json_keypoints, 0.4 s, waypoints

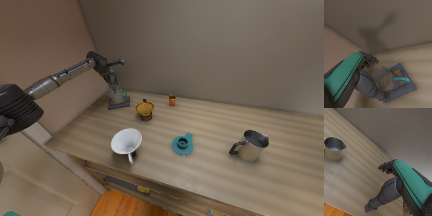R 364 -432 232, 0 0 -100, 100 0 0, 96, tips 15 -12 123, 21 106 124, 4 106 125, -13 107 122, -28 104 102. L 678 479 126, 1 -1 -100, -87 -50 0, 87, tips 15 5 124, 21 -98 126, 4 -97 125, -13 -98 122, -28 -98 106. Base. Head 15 33. Camera 144 24 479, 73 23 -64, 26 -96 -4
{"right": {"points": [364.5, -432.1, 351.7, 306.4, -432.1, 231.7, 422.4, -432.1, 231.7], "thumb": [14.9, -12.0, 123.1], "index": [21.1, 105.6, 124.2], "middle": [3.9, 106.3, 125.3], "ring": [-12.5, 106.7, 121.6], "little": [-28.2, 104.3, 102.2]}, "left": {"points": [676.7, 480.2, 246.2, 631.4, 452.5, 125.9, 724.3, 506.2, 126.4], "thumb": [14.9, 4.6, 124.4], "index": [21.1, -97.9, 125.7], "middle": [4.0, -97.5, 125.2], "ring": [-12.7, -98.4, 121.9], "little": [-28.1, -97.9, 105.8]}, "base": [0.0, 0.0, 0.000], "head": [0.270, 0.568]}

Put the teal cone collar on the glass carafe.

{"right": {"points": [364.3, -432.2, 351.7, 306.3, -432.2, 231.7, 422.3, -432.2, 231.7]}, "left": {"points": [648.7, 422.8, 270.9, 608.6, 399.2, 150.5, 691.9, 445.1, 151.3], "thumb": [15.0, -2.3, 124.5], "index": [21.0, -91.5, 125.7], "middle": [4.0, -92.5, 125.2], "ring": [-12.7, -92.5, 121.8], "little": [-28.1, -93.9, 107.7]}, "base": [0.0, 0.2, 0.000]}
